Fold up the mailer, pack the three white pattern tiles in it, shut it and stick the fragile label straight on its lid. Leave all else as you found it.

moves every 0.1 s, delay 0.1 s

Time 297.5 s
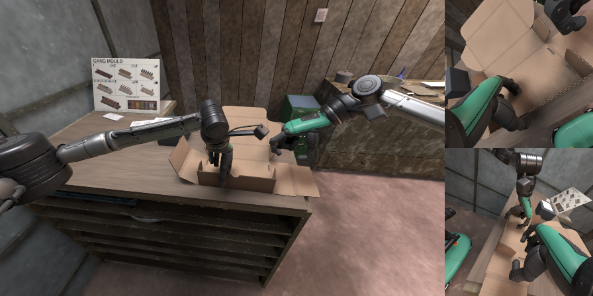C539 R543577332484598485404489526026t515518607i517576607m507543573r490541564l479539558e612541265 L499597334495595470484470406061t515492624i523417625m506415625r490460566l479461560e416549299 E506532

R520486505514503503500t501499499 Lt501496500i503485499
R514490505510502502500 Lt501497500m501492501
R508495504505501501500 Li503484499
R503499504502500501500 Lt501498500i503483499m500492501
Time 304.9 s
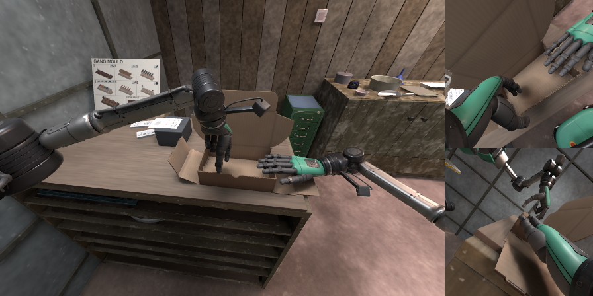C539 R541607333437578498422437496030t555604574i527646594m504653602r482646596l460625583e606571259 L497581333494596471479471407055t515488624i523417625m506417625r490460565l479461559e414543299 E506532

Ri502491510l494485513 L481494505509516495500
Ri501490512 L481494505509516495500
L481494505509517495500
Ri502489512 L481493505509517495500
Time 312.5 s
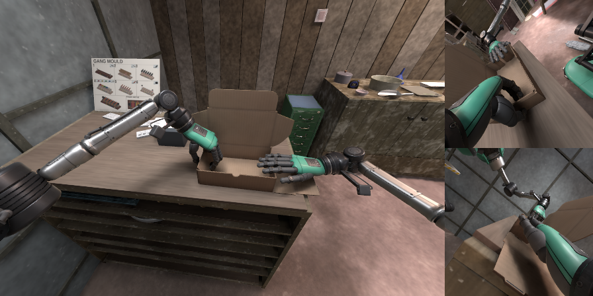C539 R541606333437578498423437496029t555604574i527644597m504653602r482646596l461624584e606571259 L484595345494600502401494514023t515470623i523431625m506432625r490459562l479460556e408561292 E506532

L497501504497500487500t501492498i500504499m500506498
Rl493487511 L496501504497500483500t501491498i500505499m500507498r500500499l500500499
L496501504497500481500t501490498i500505499m500508498
L496502504497500483500t501489497i499505499r500499499
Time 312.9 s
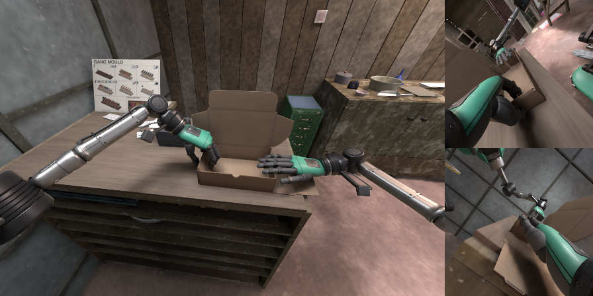C539 R541606334437578498423437496029t555604574i527644597m504653602r482646596l461623585e606571260 L483595345512599499402512515018t515468623i523434624m506435624r490459561l478460555e405563289 E506532

L497502504498500486500t501487497i499506499m500508498
L498502504498500492500t501486496i499507499m499510497r500500499l500500499
Lt501486496i499508498m499511496r500500499
Lt501485495i499510497m499513495
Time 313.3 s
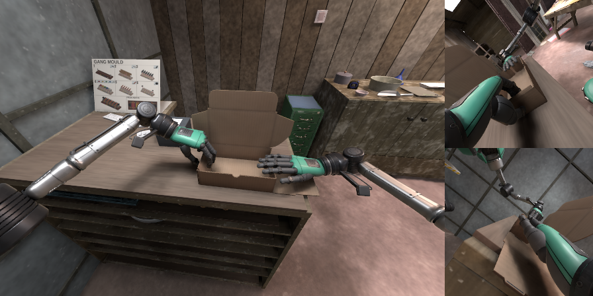C539 R541606334437578498423437496029t555604574i527644597m504653602r482646596l461623585e606571260 L483594345528596496405528515015t515466623i523435625m506435625r490458560l478460554e403567286 E506532

Lt502483494i499510497m499513494r500500499l501499499
Lt502482494i499510497m499513494r500500498
Lt502481493i499510497m500514494
Lt502480493i499511497l500500499
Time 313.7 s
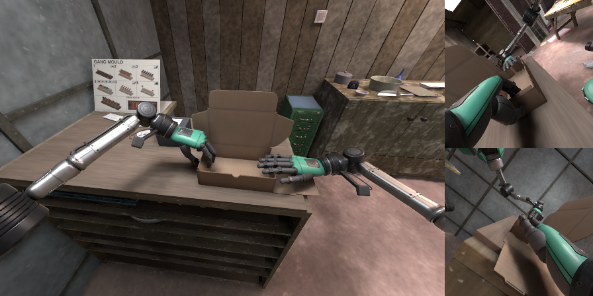C539 R541606334437578498423437496029t555604574i527644597m504653602r482646596l461623585e606571260 L483594345528596496405528515014t515465623i523436625m506436625r490458558l479459553e403567286 E506532

Lt502479492i499511496m500515493
hold
Lt502477491i498512496m498515493r500499499l500499499
hold
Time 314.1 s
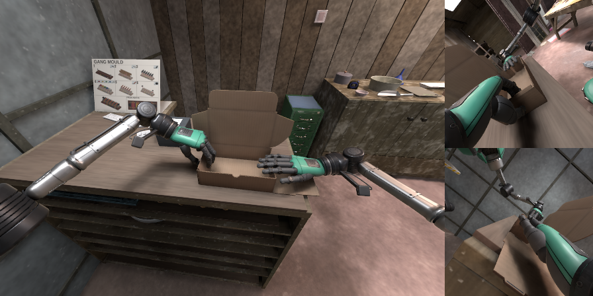C539 R541606334437578498423437496029t555604574i527644597m504653602r482646596l461623585e606571260 L483594345528596496405528514013t515465623i524436625m507437625r490458558l478459552e403567286 E506532

hold
hold
Rl493487511
Ri504488511
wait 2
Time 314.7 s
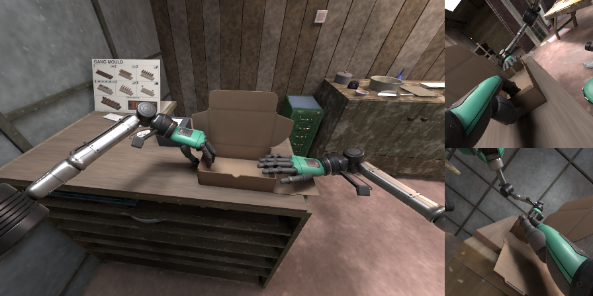C539 R541606334437578498423437496029t555604574i527642598m504653602r482646596l460623585e606571260 L482594345528596496405528514013t515464623i523436625m506436625r490457557l478458551e403567286 E506532

Ri504490510 Li499513495m500516492r500500499
L501503503
L501505503499500499500
L500508503
